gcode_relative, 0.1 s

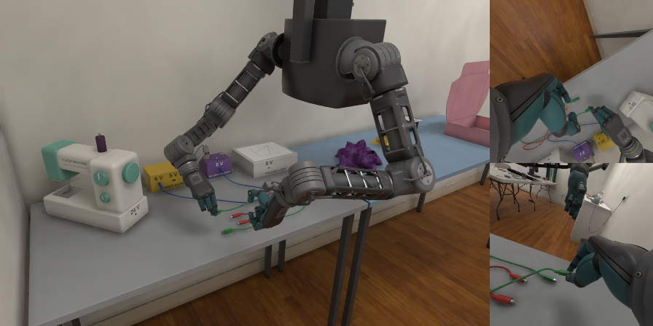R 470 75 888, -24 13 -96, 10 99 11, 0, tips 13 39 124, 17 55 125, 6 45 64, -10 43 56. L 436 227 976, 13 -97 -19, -6 -20 98, 13, tips 17 -27 106, 18 -67 108, 6 -44 74, -10 -40 66. Base. Camera 841 881 1443, -47 -78 -40, -86 51 1

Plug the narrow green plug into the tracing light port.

T1 G91 G1 X0.7 Y3.6 Z8.5 A1.0 B-0.1 C-3.2 S0.0
T2 G91 G1 X2.5 Y-21.0 Z-8.4 A0.0 B0.0 C0.0 S13.3
